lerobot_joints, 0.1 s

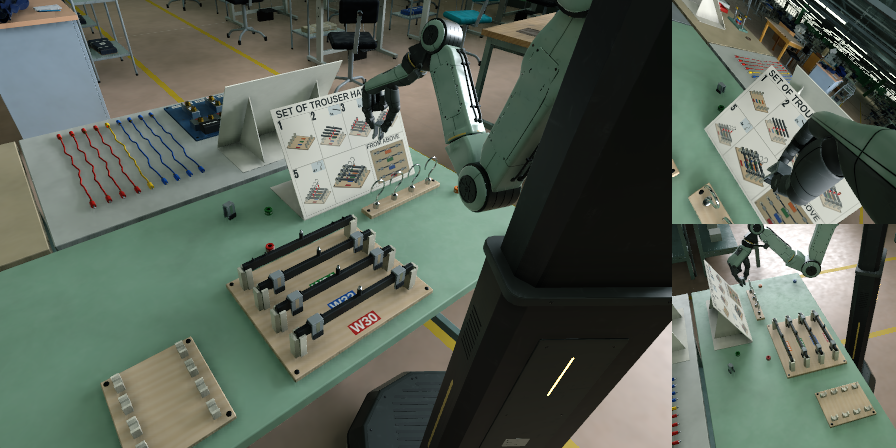R joints -17 9 126 23 -104 -27, 484 221 230, 0 0 -100, 56 83 0, 6, tips 19 37 148, 22 70 150, 8 54 76, -14 51 67. Torso joints 747. Base. Camera -513 367 709, 77 -3 -63, -3 -100 2
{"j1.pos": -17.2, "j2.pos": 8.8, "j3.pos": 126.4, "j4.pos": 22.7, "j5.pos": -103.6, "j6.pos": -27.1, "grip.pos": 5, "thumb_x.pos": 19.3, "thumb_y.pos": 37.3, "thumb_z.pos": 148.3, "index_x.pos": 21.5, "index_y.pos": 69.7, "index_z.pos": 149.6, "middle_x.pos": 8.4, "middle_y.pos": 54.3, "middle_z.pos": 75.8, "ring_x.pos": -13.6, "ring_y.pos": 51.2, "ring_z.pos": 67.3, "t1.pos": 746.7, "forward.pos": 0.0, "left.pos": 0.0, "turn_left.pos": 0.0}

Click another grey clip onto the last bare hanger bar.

{"j1.pos": -24.4, "j2.pos": 6.0, "j3.pos": 127.8, "j4.pos": 17.6, "j5.pos": -100.1, "j6.pos": -21.5, "grip.pos": 0, "thumb_x.pos": 20.8, "thumb_y.pos": 52.5, "thumb_z.pos": 144.3, "index_x.pos": 23.3, "index_y.pos": 56.0, "index_z.pos": 144.5, "middle_x.pos": 8.4, "middle_y.pos": 54.3, "middle_z.pos": 75.6, "ring_x.pos": -13.6, "ring_y.pos": 51.2, "ring_z.pos": 67.2, "t1.pos": 746.7, "forward.pos": 0.0, "left.pos": 0.0, "turn_left.pos": 0.0}
